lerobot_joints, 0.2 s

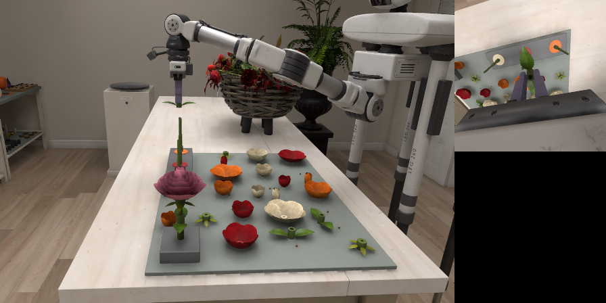R joints -17 112 88 50 -106 -105 -25, 870 -111 1162, 0 0 -100, -20 -98 0, 15. Torso joints 669. Base. Camera 1053 999 1381, -29 -90 -33, -96 29 4
{"j1.pos": -16.9, "j2.pos": 111.6, "j3.pos": 88.1, "j4.pos": 50.2, "j5.pos": -105.8, "j6.pos": -104.9, "j7.pos": -24.5, "grip.pos": 14, "t1.pos": 669.3, "forward.pos": 0.0, "left.pos": 0.0, "turn_left.pos": 0.0}

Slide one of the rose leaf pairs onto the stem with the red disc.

{"j1.pos": -18.9, "j2.pos": 110.8, "j3.pos": 87.6, "j4.pos": 51.9, "j5.pos": -105.4, "j6.pos": -104.3, "j7.pos": -24.0, "grip.pos": 14, "t1.pos": 669.2, "forward.pos": 0.0, "left.pos": 0.0, "turn_left.pos": 0.0}
